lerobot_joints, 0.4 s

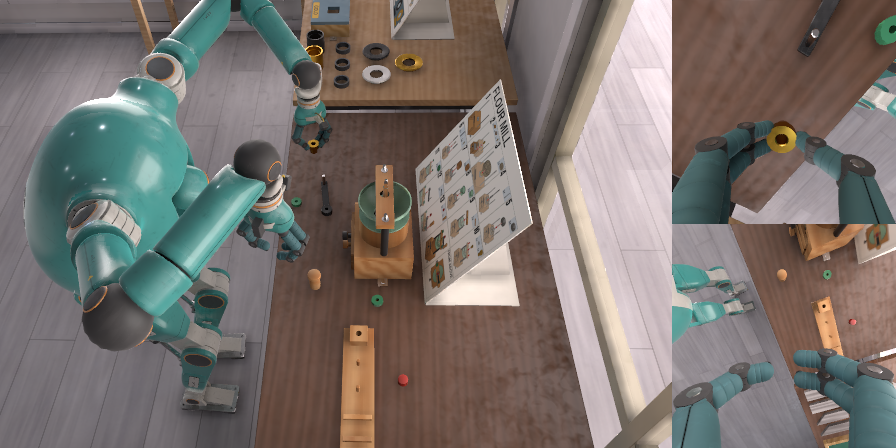R joints 140 88 -88 115 -57 100 -105, 386 -252 346, 0 0 -100, 96 -30 0, 19, tips 0 -19 129, 12 17 131, -12 17 130. L joints 96 92 -90 123 -89 68 -97, 404 322 65, 0 -1 -100, -85 -53 1, 21, tips 0 19 144, 12 -19 145, -12 -20 146. Torso joints 429. Base. Camera 549 -874 1221, -5 62 -79, 100 3 -3
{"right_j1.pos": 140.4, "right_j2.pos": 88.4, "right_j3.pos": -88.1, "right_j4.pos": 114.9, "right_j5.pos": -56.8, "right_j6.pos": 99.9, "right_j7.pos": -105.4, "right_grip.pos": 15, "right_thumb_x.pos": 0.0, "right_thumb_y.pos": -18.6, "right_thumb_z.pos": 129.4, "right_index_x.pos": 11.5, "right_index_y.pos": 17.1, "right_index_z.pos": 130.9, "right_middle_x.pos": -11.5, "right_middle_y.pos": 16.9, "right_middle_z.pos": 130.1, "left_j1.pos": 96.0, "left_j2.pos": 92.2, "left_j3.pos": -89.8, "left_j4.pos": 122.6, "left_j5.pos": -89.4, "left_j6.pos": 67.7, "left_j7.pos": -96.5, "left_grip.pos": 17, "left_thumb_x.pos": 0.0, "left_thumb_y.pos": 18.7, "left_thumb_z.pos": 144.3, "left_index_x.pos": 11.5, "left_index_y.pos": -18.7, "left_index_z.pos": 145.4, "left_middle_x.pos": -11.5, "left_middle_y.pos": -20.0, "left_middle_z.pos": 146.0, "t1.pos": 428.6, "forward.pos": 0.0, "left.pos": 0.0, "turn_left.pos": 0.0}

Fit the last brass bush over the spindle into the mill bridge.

{"right_j1.pos": 140.1, "right_j2.pos": 88.4, "right_j3.pos": -88.2, "right_j4.pos": 115.0, "right_j5.pos": -56.9, "right_j6.pos": 99.6, "right_j7.pos": -105.5, "right_grip.pos": 15, "right_thumb_x.pos": 0.0, "right_thumb_y.pos": -18.6, "right_thumb_z.pos": 129.4, "right_index_x.pos": 11.5, "right_index_y.pos": 16.8, "right_index_z.pos": 130.6, "right_middle_x.pos": -11.5, "right_middle_y.pos": 17.0, "right_middle_z.pos": 130.0, "left_j1.pos": 105.9, "left_j2.pos": 82.8, "left_j3.pos": -85.8, "left_j4.pos": 117.3, "left_j5.pos": -81.4, "left_j6.pos": 77.8, "left_j7.pos": -92.1, "left_grip.pos": 5, "left_thumb_x.pos": 0.0, "left_thumb_y.pos": -1.3, "left_thumb_z.pos": 136.3, "left_index_x.pos": 11.5, "left_index_y.pos": -3.7, "left_index_z.pos": 140.3, "left_middle_x.pos": -11.5, "left_middle_y.pos": -2.0, "left_middle_z.pos": 140.0, "t1.pos": 429.8, "forward.pos": 0.2, "left.pos": 0.1, "turn_left.pos": 0.0}
